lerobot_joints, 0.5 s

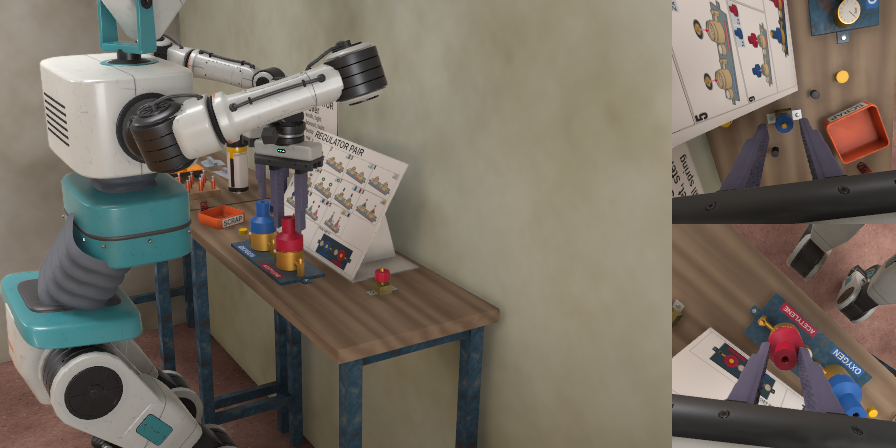R joints 110 26 -107 119 -78 75 -122, 347 -68 103, 0 0 -100, -52 86 0, 38. L joints 101 50 -106 104 95 -81 142, 458 242 73, 0 1 -100, -100 2 0, 43. Torso joints 254. Base. Camera -354 -1477 629, 47 82 -32, 87 -50 0
{"right_j1.pos": 109.9, "right_j2.pos": 25.6, "right_j3.pos": -106.9, "right_j4.pos": 119.0, "right_j5.pos": -77.8, "right_j6.pos": 74.7, "right_j7.pos": -122.0, "right_grip.pos": 30, "left_j1.pos": 101.0, "left_j2.pos": 49.6, "left_j3.pos": -106.5, "left_j4.pos": 104.0, "left_j5.pos": 94.7, "left_j6.pos": -80.6, "left_j7.pos": 141.7, "left_grip.pos": 33, "t1.pos": 254.0, "forward.pos": 0.0, "left.pos": 0.0, "turn_left.pos": 0.0}

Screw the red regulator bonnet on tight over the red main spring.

{"right_j1.pos": 109.2, "right_j2.pos": 25.9, "right_j3.pos": -106.2, "right_j4.pos": 119.5, "right_j5.pos": -78.6, "right_j6.pos": 75.2, "right_j7.pos": -127.3, "right_grip.pos": 16, "left_j1.pos": 100.9, "left_j2.pos": 49.6, "left_j3.pos": -106.5, "left_j4.pos": 104.0, "left_j5.pos": 94.6, "left_j6.pos": -80.5, "left_j7.pos": 141.7, "left_grip.pos": 33, "t1.pos": 254.6, "forward.pos": 0.0, "left.pos": 0.0, "turn_left.pos": 0.0}
